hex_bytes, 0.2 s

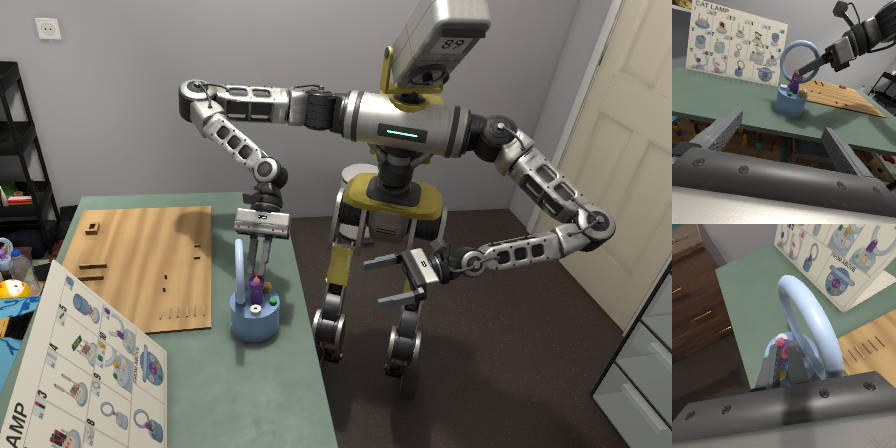R -107 649 771, -5 69 -72, -100 0 7, 12. L 145 670 777, -96 21 -19, -20 1 98, 110. Base. Camera 798, 5 56 83, 100 -9 0

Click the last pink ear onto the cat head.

7EE800812800800800FF2800800800800800800000800800800
